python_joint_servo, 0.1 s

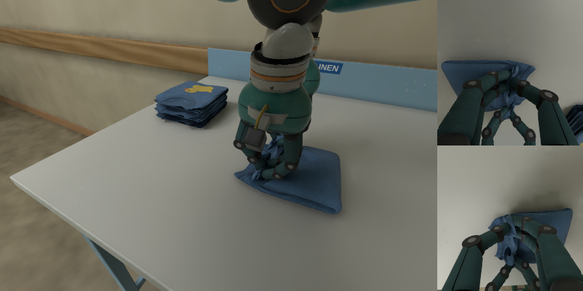R joints 86 16 -74 46 -95 84 -29, 548 -13 839, -7 0 -100, -24 -97 2, 0, tips 0 -6 142, 12 7 145, -12 7 145. L joints 94 33 -95 96 -101 64 162, 450 10 839, 15 -4 -99, 24 97 0, 0, tips 0 7 143, 12 -8 145, -12 -6 145. Torso joints 483. Base. Head 14 35. Camera 193 22 1054, 79 20 -58, 25 -97 0
right.servo_j([1.504, 0.277, -1.294, 0.805, -1.659, 1.460, -0.509])
right.gripper.move(0.000)
right.move_thumb(0.000, -0.006, 0.142)
right.move_index(0.012, 0.007, 0.145)
right.move_middle(-0.012, 0.007, 0.145)
left.servo_j([1.642, 0.571, -1.662, 1.671, -1.771, 1.123, 2.832])
left.gripper.move(0.000)
left.move_thumb(0.000, 0.007, 0.143)
left.move_index(0.012, -0.008, 0.145)
left.move_middle(-0.012, -0.006, 0.145)
torso.move(0.483)
base.move(0.000, 0.000, 0.000)
head.move(0.251, 0.619)

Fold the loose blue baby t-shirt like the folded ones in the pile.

right.servo_j([1.505, 0.253, -1.296, 0.769, -1.661, 1.452, -0.521])
right.move_thumb(0.000, -0.003, 0.140)
right.move_index(0.012, 0.004, 0.143)
right.move_middle(-0.012, 0.004, 0.143)
left.servo_j([1.633, 0.578, -1.667, 1.672, -1.780, 1.117, 2.828])
left.move_thumb(0.000, 0.003, 0.141)
left.move_index(0.012, -0.004, 0.143)
left.move_middle(-0.012, -0.004, 0.143)
